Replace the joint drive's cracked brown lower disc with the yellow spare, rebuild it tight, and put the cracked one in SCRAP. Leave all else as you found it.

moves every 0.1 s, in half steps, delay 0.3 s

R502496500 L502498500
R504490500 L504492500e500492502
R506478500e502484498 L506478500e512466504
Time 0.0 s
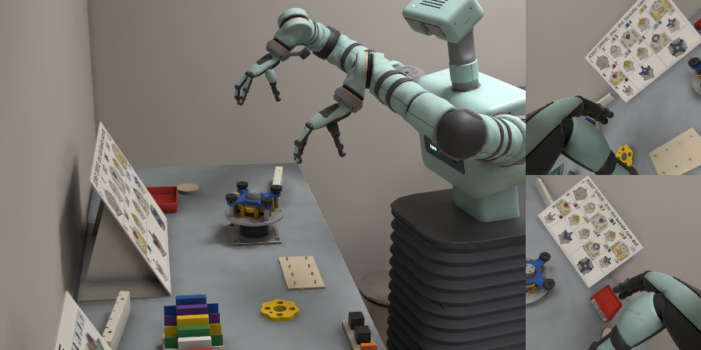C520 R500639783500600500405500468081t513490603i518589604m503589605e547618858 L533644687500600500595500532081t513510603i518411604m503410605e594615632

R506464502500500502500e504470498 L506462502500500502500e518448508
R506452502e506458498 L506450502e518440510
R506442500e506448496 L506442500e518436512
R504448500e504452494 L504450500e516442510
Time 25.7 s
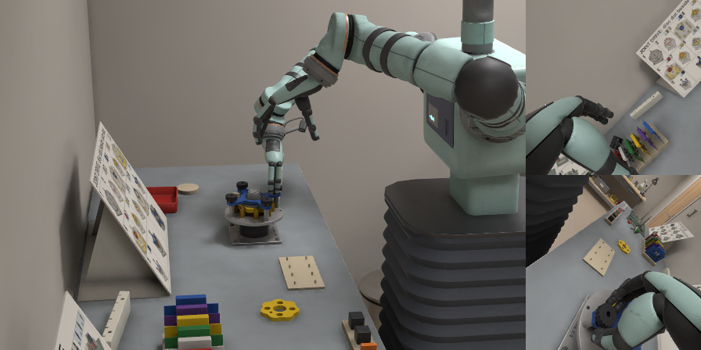C520 R510684747500600501478501402033t513516604i518562606m503562605e560606814 L514612618500600500599500512081t513510603i518411604m503410605e585576563

R506496494498566502500
R506498498500570502500e524546511
R504498500500586500500e518566506
R500496500500600502500
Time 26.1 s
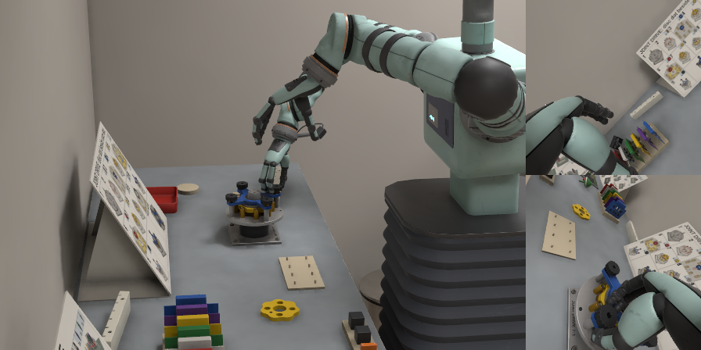C520 R511684747501600501431501428033t513516604i518562606m503562605e564605816 L514612617500600500599500512081t513510603i518411604m503410605e585576563

R500496500502606504500
R500496500502606502500
R502498500502606502500
R502496498504594502500
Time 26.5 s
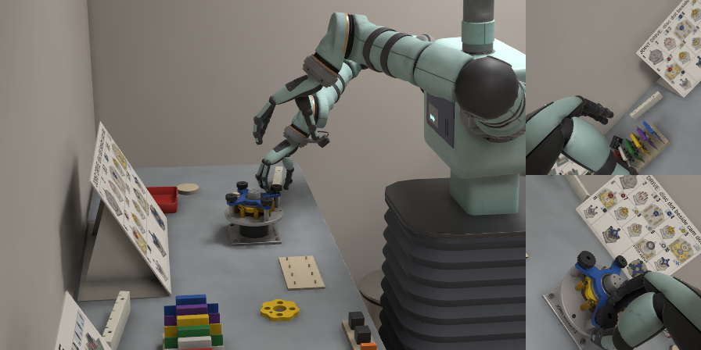C520 R511684747501600499400501491033t513516604i518562606m503562605e565619815 L514612618500600500599500512081t513510603i518411604m503410605e585576563

R502496498504554500500
hold
hold
R504498500502500500500
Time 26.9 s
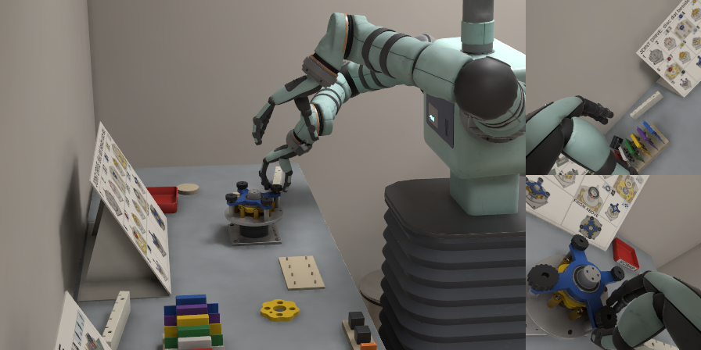C520 R510684747500600499415500552033t513516604i518562606m503562605e557633805 L513612617500600500599500512081t513510603i518411604m503410605e585576563

R504498500
hold
hold
hold
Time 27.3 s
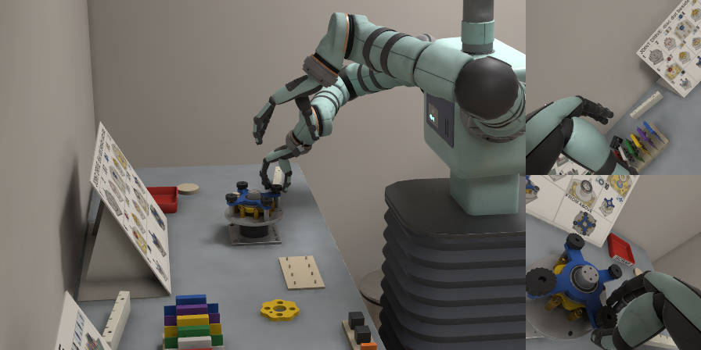C520 R511684747500600500415500553033t513516604i518562606m503562605e556634805 L514612617499600500599501512081t513510603i518411604m503410605e585576563

hold
R502498502
hold
hold
R502498500i500499500
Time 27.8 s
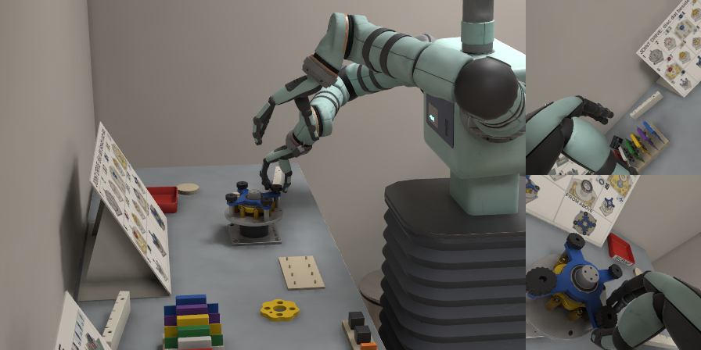C520 R511684747500600500415500553033t513516604i518562606m503562605e556634805 L514612617500600500599500512081t513510603i518411604m503410605e585576563

Rt500505500i500494500m500495500
hold
R502498500500496500500i500494500m500495500
R502496500500488500500t500504500i500497500m500497500
R502496500500474500500t501518495i500487496m500495498
R502498500500458500500t503532487i499478491m500490496
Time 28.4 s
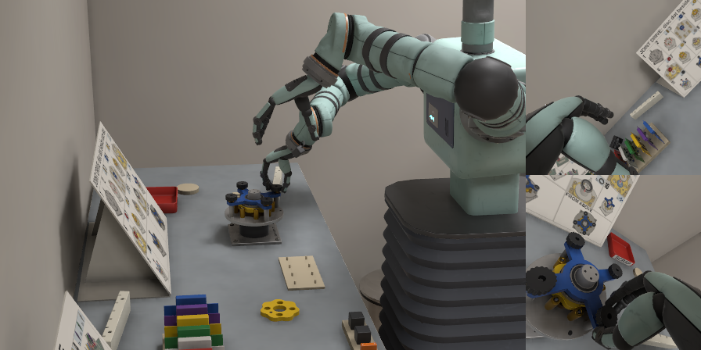C520 R511684747500600500414500552025t513520604i518557606m503557605e556634805 L514612617500600500599500512081t513510603i518411604m503410605e585576563

R502498502500432500500t503533485i499477490m500490495e533446541
R502496502498408500500t504534485i499475490m501489496
R502496502498396500500t504534484i500475489
R502496502498394500500t503531486i499477491m501491497
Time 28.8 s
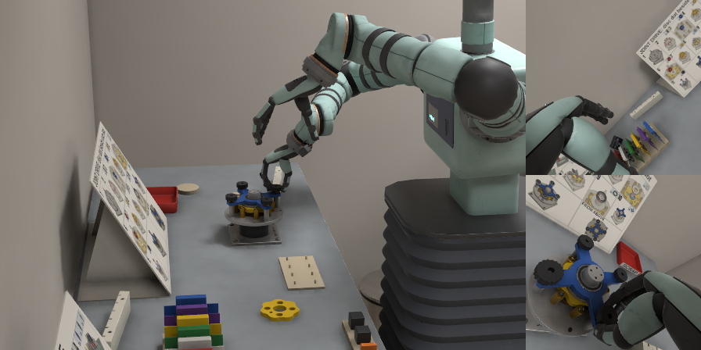C520 R511684747501600500404500529020t513523604i517556605m503555604e561627811 L514612617500600500599500512081t513510603i518411604m503410605e585576563

R504496500498404500500t504525490i496482493m500493497
R502496500498414500500t505517495i498486496m500495499e492444500
R502496502498422500500t503510497i503490497m501497499
R500496502498426500500t502507498i501492498m501498500
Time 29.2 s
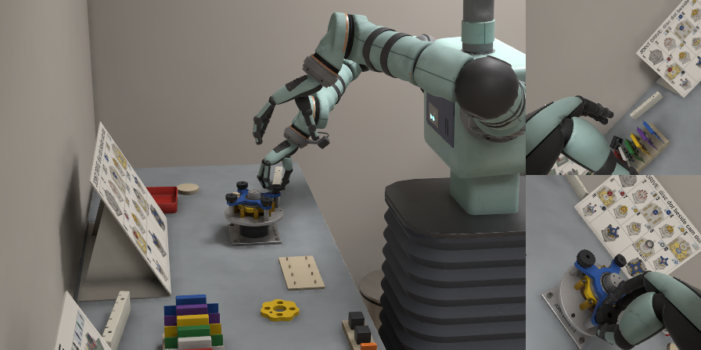C520 R511684747501600501415501447020t512523604i515556605m503555605e567612817 L514612618500600500599500512081t513510603i518411604m503410605e585576563

R500498502500428500500t501505499i500493498m500499500
R502496502500420500500t500506499i499492498m500498500
R502496500500406500500t499511497i499488497m500497499
R502498500498398500500t500518495i499483495m501494498
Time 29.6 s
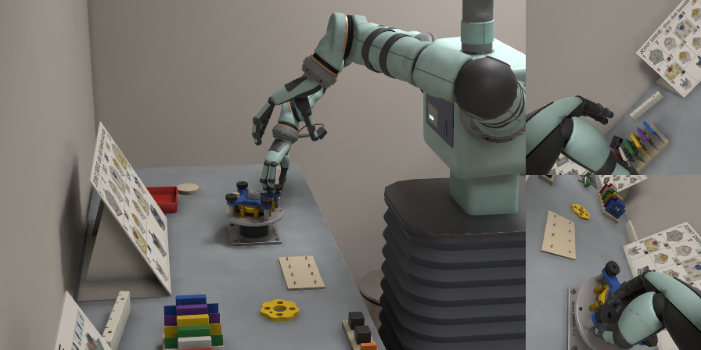C520 R511684747501600501452501413021t514522604i518557606m504555605e563606815 L513612617500600500599500512081t513510603i518411604m503410605e585576563

R502496500498394500500t501519494
R502496500500394500500m500494498
R502496500502394500500t501517495i499485496
R502496500502394500500t501515496i499487496m500495498
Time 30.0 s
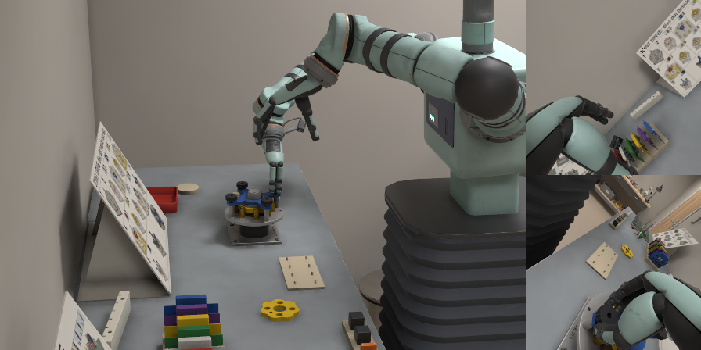C520 R511684747500600500520500402021t513523604i518556606m504555605e555614810 L514612617500600500599500512081t513510603i518411604m503410605e585576563

R502496500502394500500t501513496i499488496m501496498e438506437
R502496500502394502500t500510497i500490497m501497499
R500496500504394502500t500508498i500492498m500498500
R500496502504394502500t500510498i500491498
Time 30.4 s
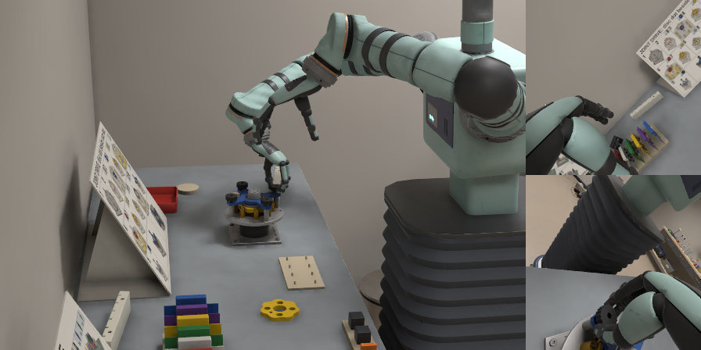C520 R511684747500600499584499446021t513522604i517556606m503555605e542618798 L514612617500600500599500512081t513510603i518411604m503410605e586576563

R500496502502394502500t500514497i499489497m500497499
R500498500502394502500t500513497
R500498500502394502500t500511497i500490497e483494474
R500496500502418502500t500508498i500492498m500498499
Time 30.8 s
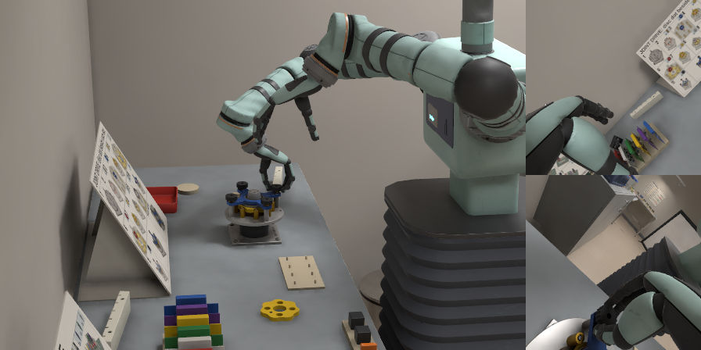C520 R511684747500600499597500523021t513522604i518556606m503555606e534618789 L514612617500600500599500512081t513510603i518411604m503410605e586576563

R500496500502460502500t500506498i500493498m500499499
Rt500506499
hold
Rt500509498i500491497m500498499
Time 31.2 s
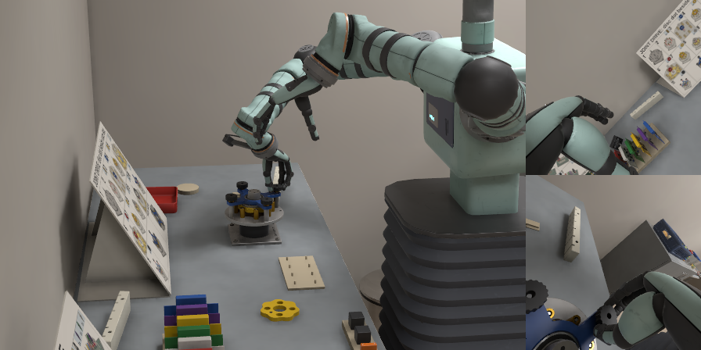C520 R511684747501600500563500578021t513522604i518556606m503555605e532617786 L514612617500600500599500512081t513510603i518411604m503410605e586576563

R500496500500502502500t500505499i500495499m500499500
R500498500500506500500t501500500i500500501m500499500
R500498500500516500500t500499500i500501500m500501500
R502496500500532500500t500498500i500501500m500502500
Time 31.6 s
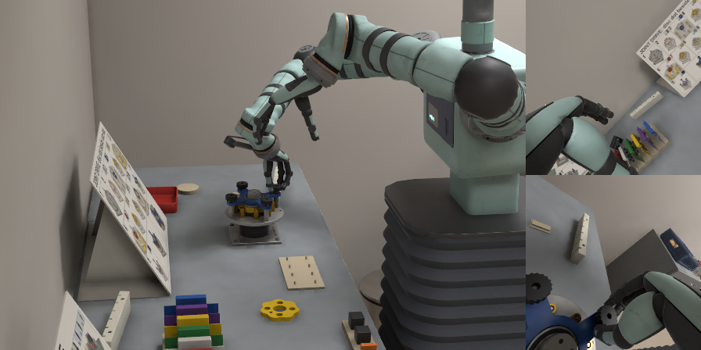C520 R511684747500600500562500579022t513522604i518556606m503556605e532617786 L514612617500600500599500512081t513510603i518411604m503410605e586576563

R502498502500556500500t500497500i500502500m500502500
R502498502500582500500t500497500i500503500m500503500
R502496502500598500500t500497500i500504500m500504500
R502496502500604500500i500504499
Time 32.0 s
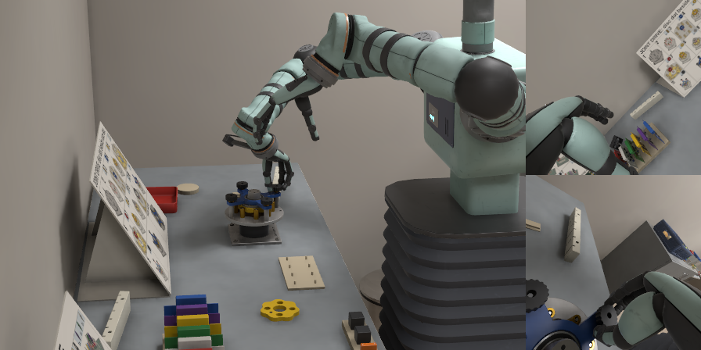C520 R511684747500600500576500565026t513520604i518559606m503557605e532616786 L514612617500600500599500512081t513510603i518411604m503410605e586576563

R502498502500604500500i500502499
R500498502500604502500
R502498502498604502500i500499500
R502496502498606500500
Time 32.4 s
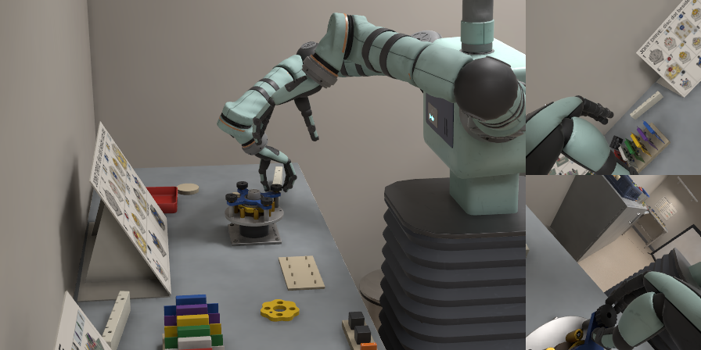C520 R511684747500600500600500497033t513517604i518563606m503561605e537616792 L514612617500600500599500512081t513510603i518411604m503410605e586576563

R502496502498606500500e555484557
R504498502498604500500
R504498502498604502500
R502496500500604502500
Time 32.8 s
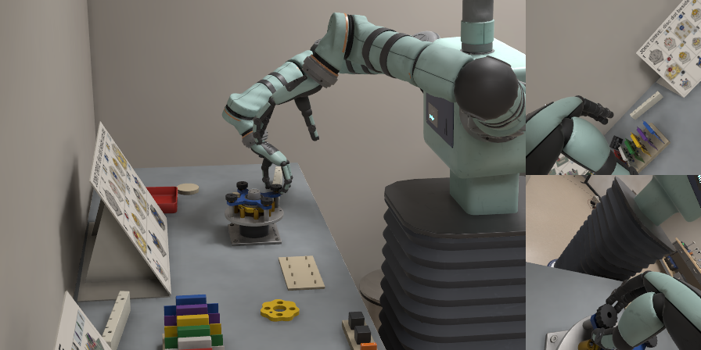C520 R510684747500600501567500426033t513517604i518562605m503562605e548614804 L514612617500600500599500512081t513510603i518411604m503410605e586576563

R504496500500598500500
R504496500498586502500e532462519
R504498500498578502500
R506498498498572502500
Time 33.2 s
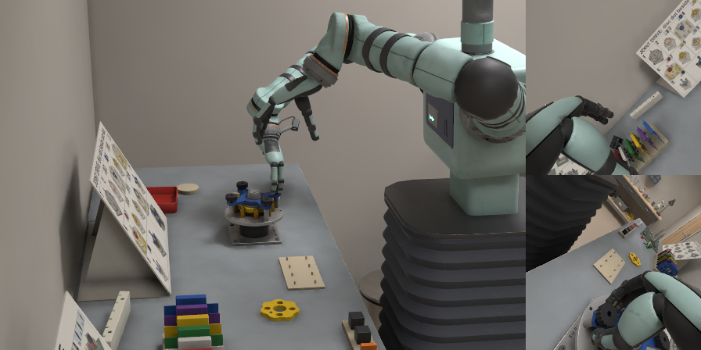C520 R510684747501600501486502401033t513517604i518562605m503562605e559607813 L514612618500600500599500512081t513510603i518411604m503410605e585577563

R506498496498568500500e520510512
R506496496500566500500e526542513
R504496500502576502500e526560511
R502494500500592502500
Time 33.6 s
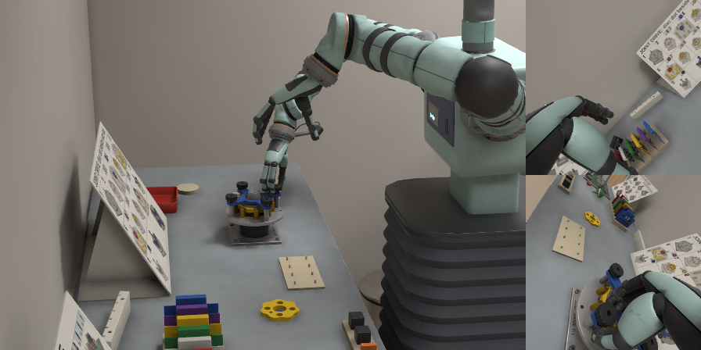C520 R511684747501600500440501420033t513517604i518562605m503562605e564604815 L514612617500600500599500512081t513510603i518411604m503410605e585576563

R500496500500604504500
R500496498502606504500
R500496498502606502500
R502496498502606500500
